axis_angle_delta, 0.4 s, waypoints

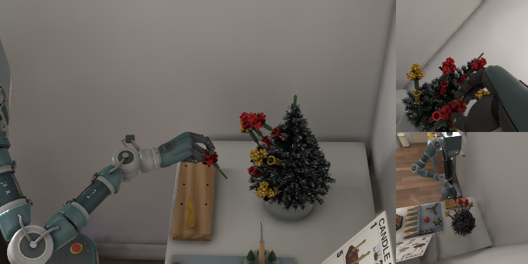R 606 -196 255, 75 5 -66, 64 15 75, 19, tips 15 29 124, 23 63 125, 6 63 125, -10 41 57, -22 41 52. Camera 466 -1380 1530, 7 70 -71, 98 -17 -6

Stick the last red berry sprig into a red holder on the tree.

position: 1.8 -0.2 2.7; rotation: -0.04 -1.00 0.01 12.9; gripper: 0.4; thumb: 0.1 1.0 -0.3; index: -0.1 -0.6 -0.2; middle: 0.1 -0.4 -0.1; ring: -0.1 0.2 -0.1; little: 0.0 0.0 0.0
